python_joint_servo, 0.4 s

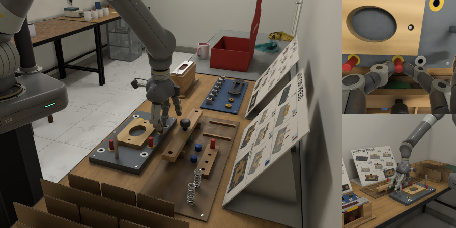R joints -26 30 24 116 -26 42 -60, 383 366 860, -2 6 -100, -32 95 6, 11, tips 0 -19 175, 30 105 172, 0 15 178, -30 99 175. Torso joints 720. Base. Camera 960 -312 1364, -55 69 -46, 78 63 2
arm.servo_j([-0.455, 0.524, 0.427, 2.021, -0.452, 0.727, -1.045])
arm.gripper.move(0.011)
arm.move_thumb(0.000, -0.019, 0.175)
arm.move_index(0.030, 0.105, 0.172)
arm.move_middle(0.000, 0.015, 0.178)
arm.move_ring(-0.030, 0.099, 0.175)
torso.move(0.720)
base.move(0.000, 0.000, 0.000)

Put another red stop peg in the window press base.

arm.servo_j([-0.457, 0.528, 0.425, 2.022, -0.453, 0.721, -1.040])
arm.gripper.move(0.000)
arm.move_thumb(0.000, -0.012, 0.173)
arm.move_index(0.030, 0.107, 0.170)
arm.move_middle(0.000, 0.004, 0.173)
